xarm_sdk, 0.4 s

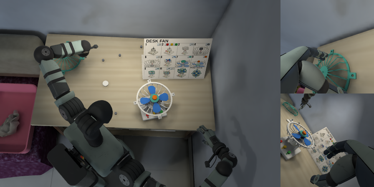R 458 -328 310, 14 36 -92, 33 86 39, 52, tips 13 7 105, 20 72 105, 6 72 105, -8 34 55. L 374 560 132, 9 4 -100, -8 -100 -5, 81, tips 12 10 103, 19 -88 105, 5 -90 106, -9 -33 55. Base. Camera -7 -260 1580, 29 23 -93, 71 -70 5
right.set_servo_cartesian([457.6, -327.9, 309.9, 157.2, -0.3, 159.0])
right.set_gripper_position(553)
right.move_thumb(12.8, 6.7, 104.7)
right.move_index(20.0, 71.6, 105.3)
right.move_middle(5.7, 71.9, 105.4)
right.move_ring(-8.2, 33.7, 55.4)
left.set_servo_cartesian([374.1, 560.5, 132.0, -177.0, -4.8, -4.8])
left.set_gripper_position(850)
left.move_thumb(12.3, 10.3, 102.8)
left.move_index(19.4, -87.9, 104.7)
left.move_middle(5.3, -89.7, 105.5)
left.move_ring(-8.5, -33.4, 55.4)
base.move(0.0, 0.0, 0.0)

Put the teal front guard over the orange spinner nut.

right.set_servo_cartesian([457.5, -327.9, 310.3, 157.2, -0.3, 159.0])
right.set_gripper_position(550)
right.move_thumb(13.1, 6.6, 104.7)
right.move_index(20.0, 71.7, 105.6)
right.move_middle(5.7, 72.1, 105.4)
right.move_ring(-8.2, 33.9, 54.6)
left.set_servo_cartesian([327.6, 651.9, 100.8, -179.5, -1.1, 19.1])
left.move_thumb(12.4, 10.4, 102.7)
left.move_index(19.5, -89.4, 104.1)
left.move_middle(5.3, -89.2, 105.4)
left.move_ring(-8.5, -33.4, 55.0)
base.move(-0.1, 0.0, 0.0)
